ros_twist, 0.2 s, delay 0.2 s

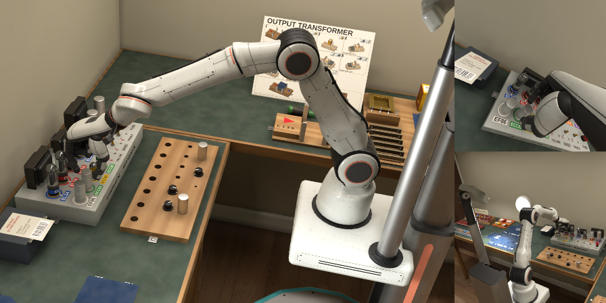R 775 114 119, 3 0 -100, 99 -16 3, 25, tips 21 34 176, 22 98 178, 9 64 93, -14 59 83, -31 57 75. Base. Camera 232 1339 1152, 10 -81 -58, -98 -19 9

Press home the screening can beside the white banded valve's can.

twist: {linear: {x: -0.009, y: -0.001, z: 0.074}, angular: {x: 0.00, y: 0.00, z: 0.00}}
gripper: {position: 0.024}
thumb: {thumb_x: 0.000, thumb_y: 0.000, thumb_z: 0.000}
index: {index_x: 0.000, index_y: 0.000, index_z: 0.000}
middle: {middle_x: -0.005, middle_y: -0.001, middle_z: 0.004}
ring: {ring_x: 0.000, ring_y: 0.000, ring_z: 0.010}
little: {little_x: -0.003, little_y: 0.002, little_z: 0.009}
cmd_vel: {linear: {x: 0.000, y: 0.000}, angular: {z: 0.00}}
